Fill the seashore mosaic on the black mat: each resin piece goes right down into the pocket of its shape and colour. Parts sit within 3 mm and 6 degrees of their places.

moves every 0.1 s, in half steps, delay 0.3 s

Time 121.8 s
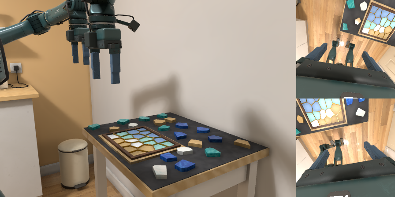C512 R472524410500600501556501417110e448466340 L436518487499600500556500417110e378475533

hold
B501498500
B504494499
B509489499
B513483498
B517478498
B520473497
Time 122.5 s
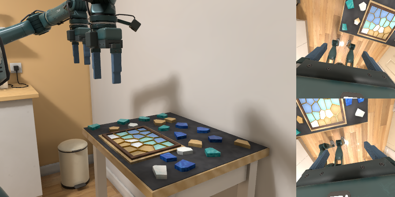C512 R475523409500600501556501417110e450466339 L439518486500600500556500417110e381475532

B523470497
B525467496
B526466496
B527465496
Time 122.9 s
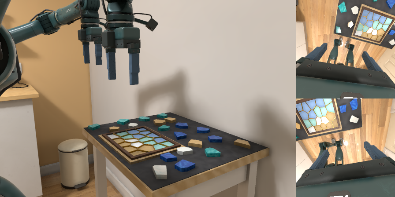C512 R488524404500600501555501417110e463466333 L453518480500600500556500417110e396475527

B527465496
B526465497
B524468497
B522471497
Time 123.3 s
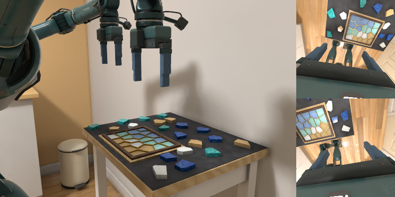C512 R506524396500600501554501416110e480466326 L472518473499600500554500416110e415475520

B519474497
B516479498
B512484498
B508489498
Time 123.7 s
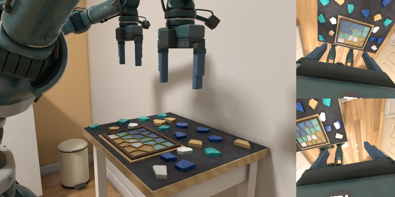C512 R522524389499600501553501415110e495466319 L488518466499600500554500416110e432475514

B504495499
hold
hold
hold
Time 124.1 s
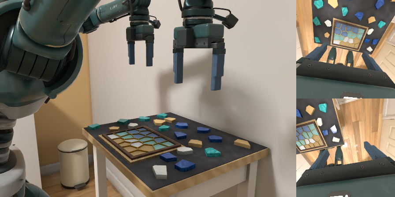C512 R528524386499600501553501415110e501466316 L495518464499600500553500415110e438475512

hold
hold
E512499
E537496
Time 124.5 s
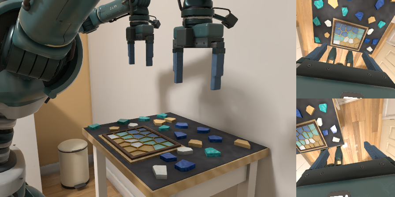C512 R528524386500600501553501415110e501466317 L494518464499600500553500415110e438475512

E563493
E576491
E567492
hold
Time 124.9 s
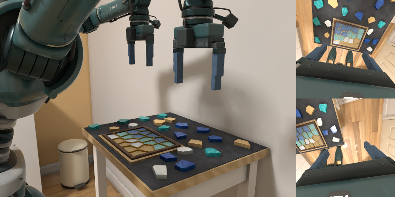C512 R528524386500600501553501415110e501466317 L494518464499600500553500415110e438475512

hold
hold
hold
hold
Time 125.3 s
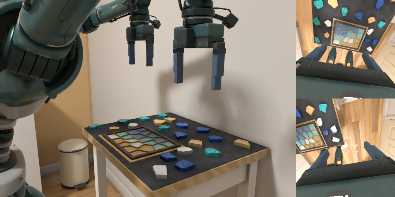C512 R528524386500600501553501415110e501466317 L494518464499600500553500415110e438475512

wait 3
R501500498
R502500494500504500500
R504502491501506498500
R504504486503508499500e491504487
R506504483503512499500e488502485
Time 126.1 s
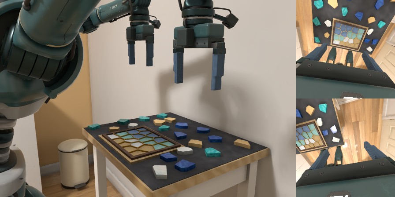C512 R528524386500600501553501415110e501466316 L494518464499600500553500415110e438475512

R507506478503514499500e487506482
R506508475504516500500e485510479
R507510474504518500500e485514476
R507512471504520500500e483518475
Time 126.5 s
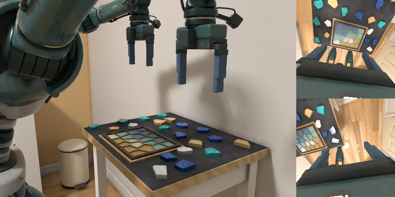C512 R529524383500600503546502411110e498467313 L494518464499600500553500415110e438475512

R504516472506522502500e482520472
R503518473508522503500e482524472
R502522475508522503500e484528473
R500526478508522505500e484530473
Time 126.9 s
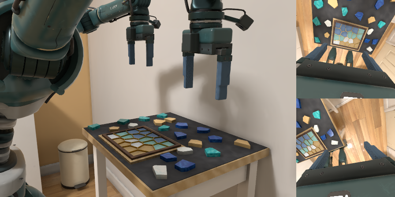C512 R530527377500600507533506406110e494471307 L494518464499600500553500415110e438475512

R497530482510522506500e486536474
R496532488510522506500
R493534496512522508500e492544479
R489538502512520510500e496546483
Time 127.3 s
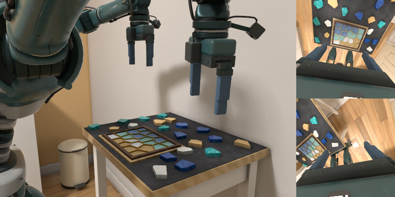C512 R530532372498599514516514402110e491479300 L494518464499600500553500415110e438475512

R485540512512516510500e500548488
R484540521511514509500e505554492
R481538530511512512500e513554499
R478536538511510512500e517548504
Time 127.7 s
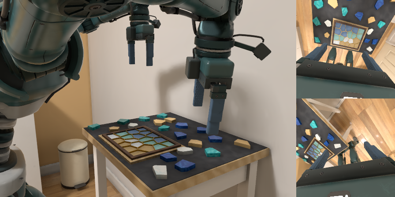C512 R528540372494597523500523403110e490489296 L494518464499600500553500415110e438475512

R475534543510506511500e522544507
R473532549507504512500e526544514
R471528553505502510500e528540520
R468526553505500510500e530532524 Le498498499
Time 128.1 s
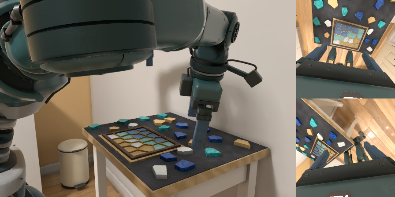C512 R524548380489594532490531405110e493500297 L494518464499600500553500415110e438475512

R468522553505498508500e533524526
R465518558501496506500e541516533
R464518553498494503500e539508535
R466516542496494502500e535502534
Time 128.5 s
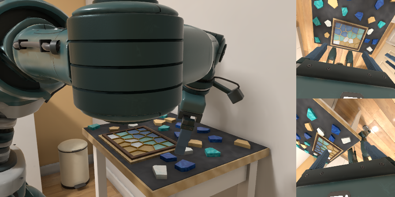C512 R518554391482592536487534407110e500507302 L494518464499600500553500415110e438475512

R467514536494494501500e536492537
R471512531493494500500e535484539
R475512524492496497500e529480536
R478512519491496496500e528478534
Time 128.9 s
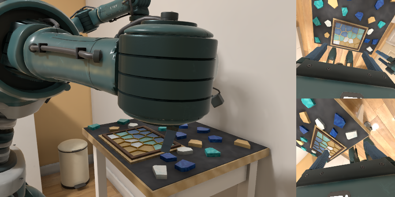C512 R510558401478592533490531405110e508508310 L494518464499600500553500415110e438475512

R481512511490496494500e523472534 Le499500502
R487512506488498492500e519468529
R493510500487498491500e517466532
R496508495487498491500e514464530
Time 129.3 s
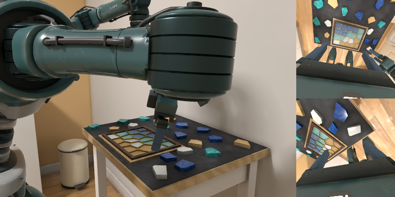C512 R505561406480595525494524403110e514502318 L494518464499600500553500415110e438475512

R498506492489500491500e508466524
R502506489489502491500e506462520
R506506487489502491500e504464517
R507504485489502491500e501466513
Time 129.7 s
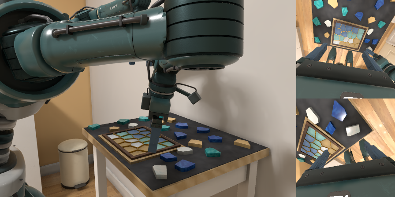C512 R504563406486598515496515401110e517495324 L494518464499600500553500415110e438475512

R507504485491502492500e500470514
R509502487491502492500e500474514
R508502488493502493500e499476509
R506500490494502494500e497480508
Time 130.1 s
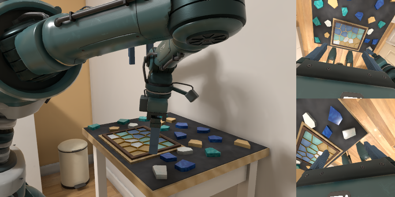C512 R505564403493600507495507400110e518487327 L494518464499600500553500415110e438475512

R505500492496502495500e498484506
R504500493497502498500e500490504
Re499494502
R503500499
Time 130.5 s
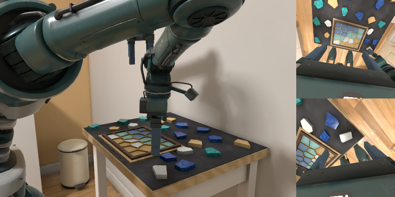C512 R506564400499600502494502400110e518483329 L494518464499600500553500415110e438475512

hold
hold
hold
R498524499500500500460e507518504 L501528524500490500460
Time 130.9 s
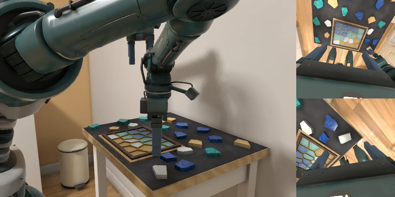C512 R507565400499600501493501400110e517482329 L494518464499600500553500415110e438475512

R498548499498500499460e515538510 L502558553500478500460
R500556500498500499460e516546505 L504576583500466500460
R501552498500500500467e511542502 L506580599500458500468
R501532498 L504584605500456500500
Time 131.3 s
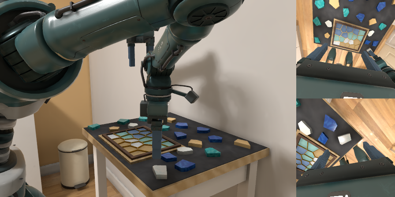C512 R507570399499600501493501400096e519486330 L494524469499600500560500420097e436478515

R500510500 L503588606500456500500
L503590606500454500500
L505590608500454500500
L505592608501456498500
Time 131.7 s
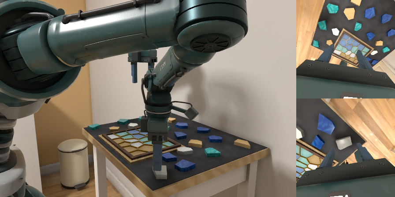C512 R507577399499600501493501400063e521492331 L496543492499600499583500444065e428488524

L504596602501458498500
L504604586500464500500
L504602564502472501500
L503564533503486499500
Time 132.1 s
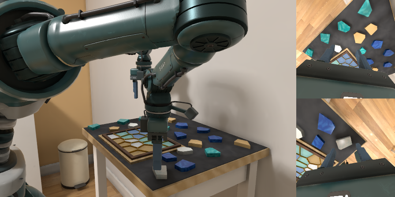C512 R507577399499600501493501400063e520492331 L496563515499600499597500475065e424499528

L502520508
hold
hold
R501510503499500497500 L500500500500500500500
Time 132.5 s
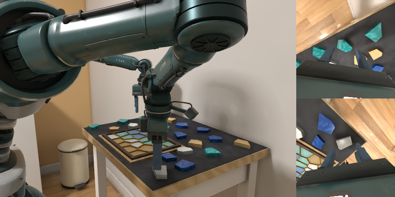C512 R507577399499600501493501400063e520492331 L497578524499600500599501487065e424506528

R501520506498500496500e509518513
R502524504e507524507
R502524501e504522505
R500520500e503516499 L501498498
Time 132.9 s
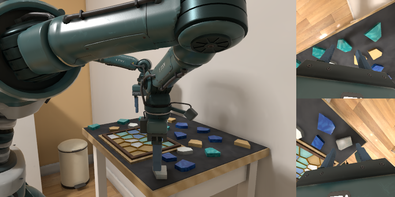C512 R507579400501600500493500400063e521494332 L497578524499600500599501487065e424506528

R500514500e501516498
Re500510500
hold
hold
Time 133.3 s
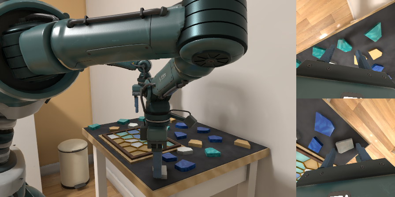C512 R507583400501600500493500400063e522498333 L497577524499600500599501487065e424506528

hold
R500500500500500500484
hold
hold
hold
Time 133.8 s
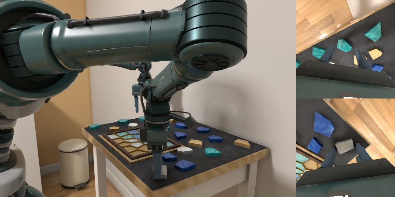C512 R507583400501600500493500400062e522498333 L497578524499600500599501487065e424506528

R500490500
R500468500
R494456510500510500500
R483460530500532500500
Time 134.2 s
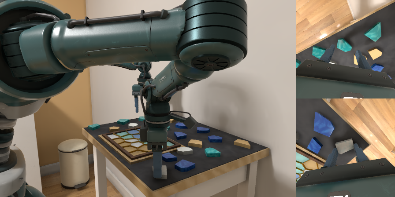C512 R507583400501600500493500400051e522498333 L497578524499600500599501487065e424506528

R471472553500556500500
R459484571501578503500e523490591
R453494581501590503500e522494602
R450496585502594501500e514500611
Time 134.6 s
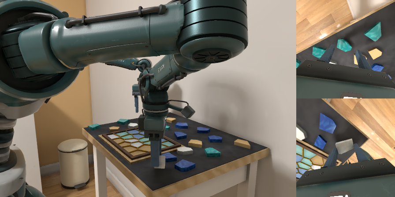C512 R505575405501600500476500403051e524495338 L497577523499600500599501487065e424506528

R449498584502596501500e506504609
R450498582502596501500e498506603
R452498583502594501500e490508601
R452500583502594501500e483510601
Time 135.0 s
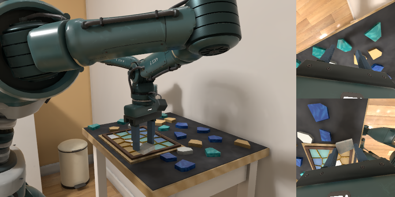C512 R495573422501600500421500439051e527494362 L497577524499600500599501487065e424505528

R452502583500596500500e478512597
R452502583500596500500e472512591
R450504582502594501500e467512585
R452504583502594501500e462512582
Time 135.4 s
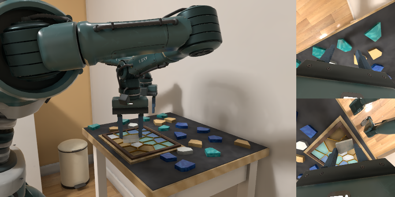C512 R484573441500600500400500506051e524496384 L497577524499600500599501487065e424505528

R457508575502586501500e461514572
R465516558500568500500
R479516536500544500500
R490508515 L500500500
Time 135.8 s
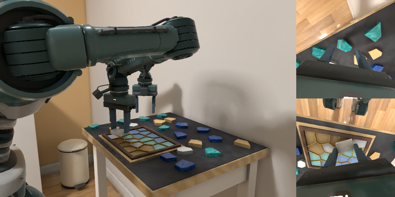C512 R473574459500600500428500570051e516499403 L497577524499600500599501487065e424505528

R498502503502504501500
hold
hold
R499506497498498499500 L497510498
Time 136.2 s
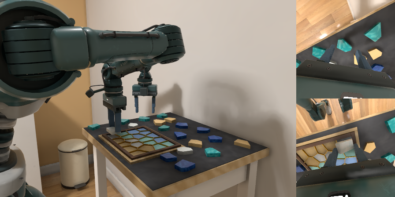C512 R469577465500600500450500586051e513501407 L497578524499600500599501487065e424506528

R500514496 L495520497
R501518498498500499500 L497526498
R500516500 L500526500
R500514500 L500520500
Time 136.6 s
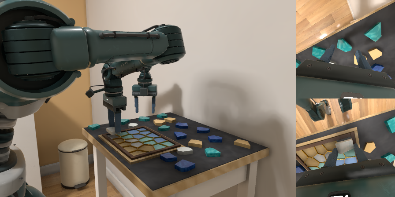C512 R469578465500600500449500586051e513502408 L496579523499600500599501487065e424507528

R500510500 L500514500
hold
hold
L500500500
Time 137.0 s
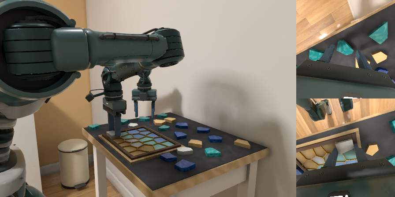C512 R469581465500600499450501586051e512503408 L496584523499600500599501487065e425509528

hold
R501500498500500500510 L500500500498500499484
R501500498500500500505
L500500500500500500500
hold
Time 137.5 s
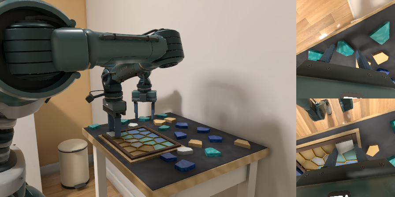C512 R469581465500600499450501586051e513503408 L496584523499600500599501487065e424509528

R500498500 L500496500
R499486502 L500478500500500500496
R503472499500502500500 L500460496500502500500
R525470487500510500500 L501456477500520500500
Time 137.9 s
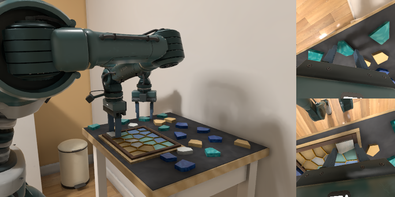C512 R469581465500600499450501586056e513503408 L496584523499600499599501487053e424509528

R553476472500522500500 L501462453500540500500
R582484457500536500500 L503476426500560500500e512482496
R600492448500544500500 L506488406500574500500e521488490
R608498443500546500500 L504496398500582500500e527494487
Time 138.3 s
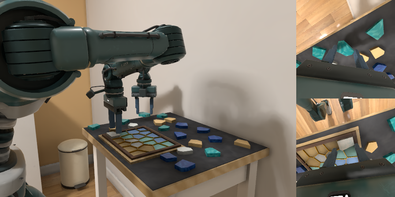C512 R473576463501600499454501589056e516500403 L496577520500600500597500477053e424505528

R609500441500548500500 L503498400500582500500
R609502441500548500500 L503498400500582500500
R608504443498546499500 L503500400499582502500
R608504443498546499500 L504502398499582502500
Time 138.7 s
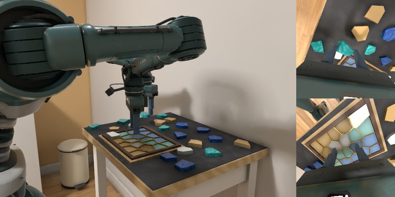C512 R494574452500600500486500599056e525498383 L497574499500600500569500428053e429503525

R605508444500546500500 L505504399500582500500
R588516452500538500500 L504504401500582500500
R565520466498528499500 L503506402500580500500
R535514482499516497500 L502512418498568499500
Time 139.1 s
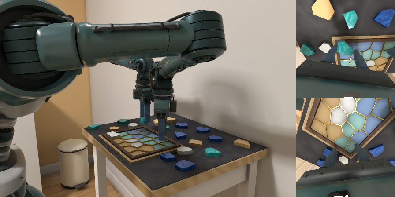C512 R518575439500600500522500598056e528499365 L497574477499600500513500401053e439504518

L502518442498550499500
L501512469500526500500
L501504491
hold
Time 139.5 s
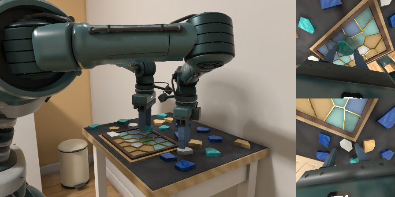C512 R530578433500600500539500592056e528500361 L498576458499600500459499409053e448506510

hold
L500500500
hold
R499506502500500500488 L497504501e499496502
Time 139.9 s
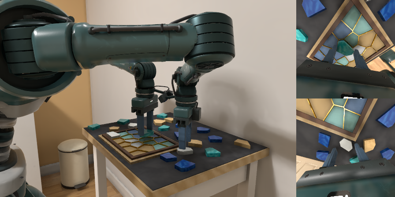C512 R530578433501600500539500592056e528500361 L498577456499600500453500412053e448506509

R500516504499500502500e501502510 L496512502e502498501
R500522504 L498516503
R501520503 L499518502
R498516499 L500516500
R498508499 L501514498
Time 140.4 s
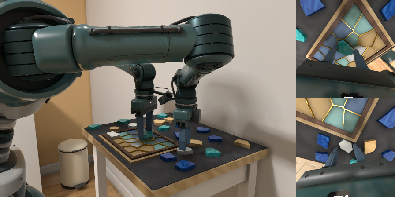C512 R530581434500600500539500592044e528501363 L498580456499600500453500412053e448506509

R500502500 L500508500
hold
hold
hold
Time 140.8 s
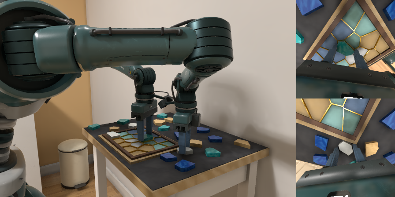C512 R530583434500600500539500592044e528502363 L498582456499600500453500412053e449508509

hold
hold
L499502502
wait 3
R500500500500500500490 L500502500500500500510
L500502500500500500505
hold
hold
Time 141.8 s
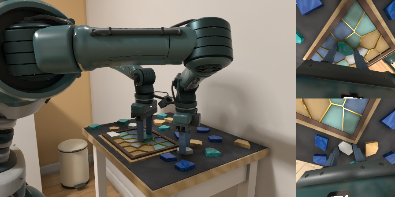C512 R530583434500600500539500592044e528502363 L498582456499600500453499412053e448508509

R500488500 L500492500
R500468500 L498478499
R495458504500488500500 L492470512500490500500
R486464507500468500500 L485472535500472500500
